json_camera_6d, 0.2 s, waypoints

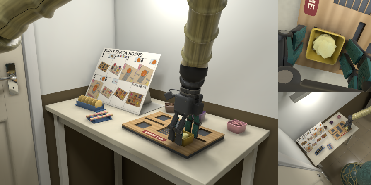R 150 142 861, -8 94 34, 74 -18 64, 76. Base. Camera 417, 0 -96 -27
{"arm": {"position": [0.150, 0.142, 0.861], "rotation": [-0.663, -0.304, 0.684, 0.745, -0.176, 0.644], "gripper": 0.076}, "base": [0.000, 0.000, 0.000]}

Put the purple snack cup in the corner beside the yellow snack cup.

{"arm": {"position": [0.149, 0.123, 0.857], "rotation": [-0.663, -0.305, 0.684, 0.745, -0.177, 0.644], "gripper": 0.076}, "base": [0.000, 0.000, 0.000]}
